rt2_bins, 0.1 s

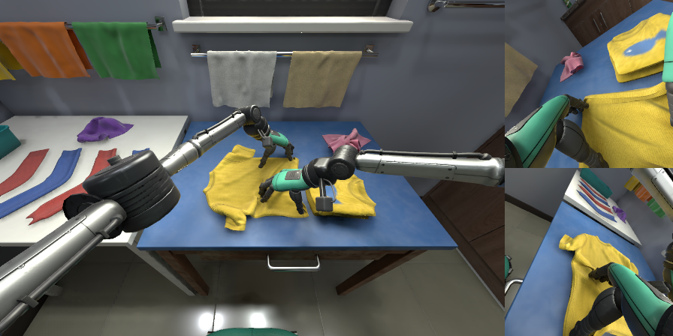R 477 -84 766, 0 1 -100, 38 92 0, 96, tips 15 -12 123, 21 101 126, 4 106 125, -13 107 122, -27 101 104. L 660 -87 765, 0 0 -100, -37 93 0, 96, tips 15 12 123, 21 -105 125, 4 -106 125, -13 -107 122, -28 -103 103. Base. Head 0 33. Camera 182 0 1217, 70 0 -71, 0 -100 0

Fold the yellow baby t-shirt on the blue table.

0 128 128 128 128 128 128 1 128 128 128 128 128 128 128 128 128 128 128 128 128 128 128 128 128 129 129 126 130 0 128 128 128 128 128 128 128 128 128 128 128 128 128 128 128 128 128 128 128 128
